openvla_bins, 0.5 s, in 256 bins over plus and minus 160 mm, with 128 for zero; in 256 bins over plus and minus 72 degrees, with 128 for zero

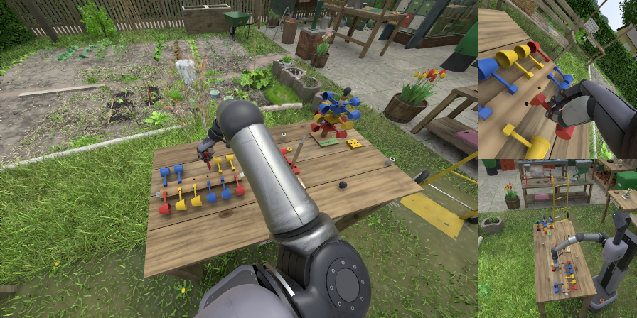R -139 3 704, 2 71 71, -97 17 -15, 1, tips 12 31 104, 21 44 105, 5 45 106, -8 35 47. Base. Head -33 50. Camera 645, 0 -64 -77

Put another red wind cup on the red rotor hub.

219 82 108 130 150 150 0 129 129 128 128 128 128 128 128 128 128 129 128 128 128 128 128 128
